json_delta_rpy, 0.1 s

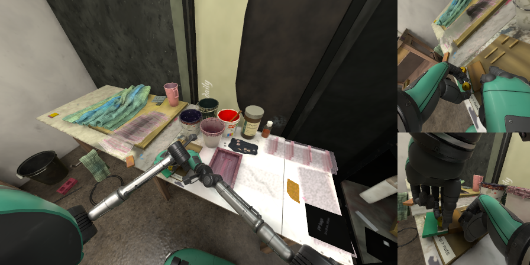R 480 250 36, 11 72 -69, 78 37 51, 0, tips 21 44 80, 19 41 121, 6 44 75, -10 40 66, -22 38 60. L 431 272 49, 2 -1 -100, -30 -95 1, 23, tips 15 -27 125, 24 -64 126, 6 -67 125, -10 -40 66, -21 -39 59. Base. Camera 138 24 596, 69 23 -69, 29 -96 -4

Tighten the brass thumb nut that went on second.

{"left": {"position": {"x": -1.2, "y": 0.6, "z": 0.2}, "rotation": {"roll": 0.0, "pitch": -0.1, "yaw": -9.7}, "grip": 0.05, "thumb": {"thumb_x": 0.2, "thumb_y": -1.5, "thumb_z": 0.0}, "middle": {"middle_x": 0.0, "middle_y": 1.2, "middle_z": 0.0}}}
